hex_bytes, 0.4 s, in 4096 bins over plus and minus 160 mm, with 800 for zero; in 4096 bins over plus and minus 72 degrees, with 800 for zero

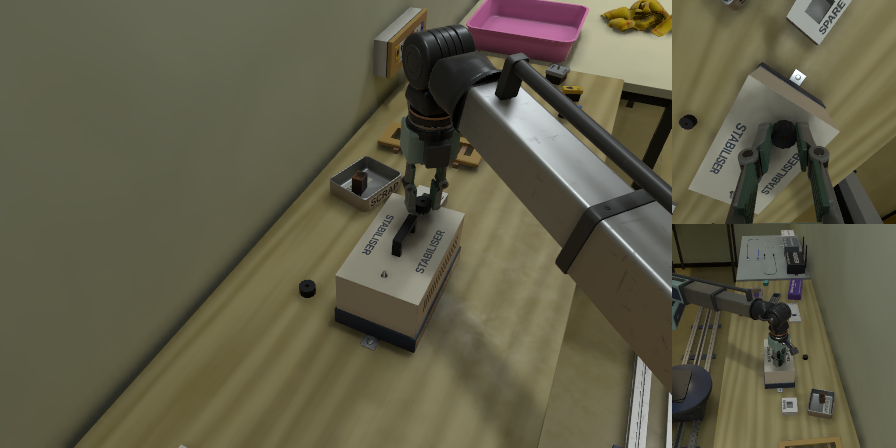R 120 507 621, 0 100 0, 99 0 14, 25. Camera 639, -2 67 75, 100 3 0

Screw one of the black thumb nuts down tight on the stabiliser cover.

8017FF84A800800800FEB
